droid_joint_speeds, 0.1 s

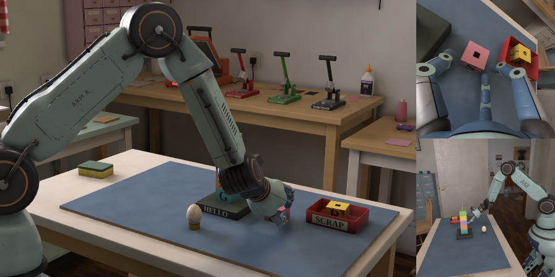R joints 39 36 113 126 41 -62, 532 -302 54, 81 -4 -58, -5 -100 0, 48, tips 0 -66 146, 13 8 147, -13 8 147. Torso joints 266. Base. Camera -663 -801 586, 83 49 -27, 51 -86 1

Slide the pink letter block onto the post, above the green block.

[-0.11, 0.16, -0.19, 0.14, -0.08, -0.02, 0.66, 0.000, 0.000, 0.000, 0.000, 0.000, 0.000, 0.000, 0.000, 0.000, 0.000, 0.000, 0.000, 0.00]
